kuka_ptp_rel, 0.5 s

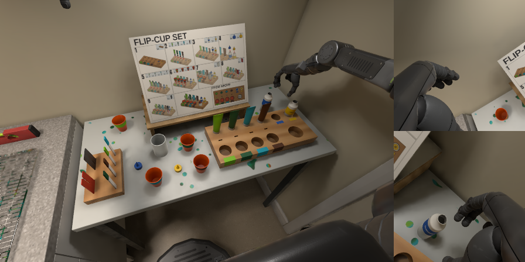R joints 92 67 -106 60 112 -42 -23, 551 -550 150, 0 0 -100, 99 14 0, 54, tips 14 12 124, 23 81 125, 6 81 125, -10 40 66, -21 39 60. L joints 106 13 -55 62 57 -104 38, 583 91 513, 0 0 -100, -100 0 0, 96, tips 15 12 123, 21 -106 124, 4 -106 125, -13 -107 122, -28 -104 102. Torso joints 352. Base. Head -17 50. Camera 70 -26 619, 61 -19 -77, -29 -96 0

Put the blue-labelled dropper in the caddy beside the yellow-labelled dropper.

R: PTP_REL {A1 0.67, A2 -5.47, A3 -4.91, A4 -2.68, A5 -1.60, A6 3.77, A7 9.14}
R: GRIP(54.4)
L: PTP_REL {A1 0.27, A2 -0.10, A3 0.05, A4 0.06, A5 0.04, A6 -0.25, A7 0.11}
SET_torso({t1 -1.4})
